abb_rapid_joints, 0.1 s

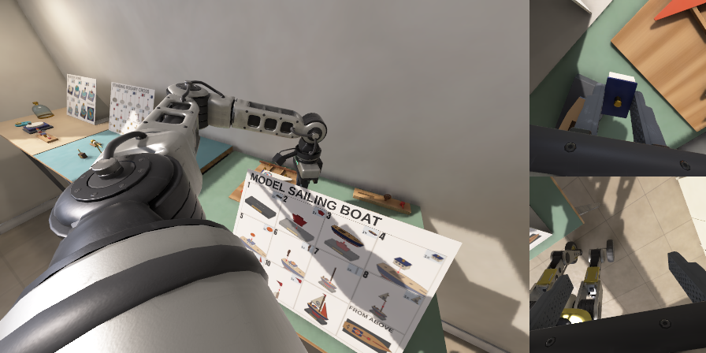R joints 146 63 -123 119 -61 95 -140, 339 -269 1171, 0 0 -100, 18 -98 0, 110. L joints 95 72 -106 105 -92 79 5, 407 359 961, -1 0 -100, 48 88 0, 30. Torso joints 468. Base. Head 57 39. Camera 86 72 1352, 42 65 -63, 84 -54 0
T_ROB_R: MoveAbsJ [146.2,62.8,-122.5,119.0,-60.6,95.4,-139.7], vmax, fine, tool0;
T_ROB_R: g_MoveTo 110.0;
T_ROB_L: MoveAbsJ [94.7,71.6,-105.7,105.3,-91.5,79.3,5.2], vmax, fine, tool0;
T_ROB_L: g_MoveTo 29.7;
Set_torso [468.0];
Set_base [0.0,0.0,0.0];
Set_head [57.4,39.1];

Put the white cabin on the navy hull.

T_ROB_R: MoveAbsJ [146.2,62.7,-122.5,118.9,-60.5,95.5,-139.8], vmax, fine, tool0;
T_ROB_L: MoveAbsJ [93.7,61.3,-104.7,100.3,-90.2,78.7,2.2], vmax, fine, tool0;
T_ROB_L: g_MoveTo 0.0;
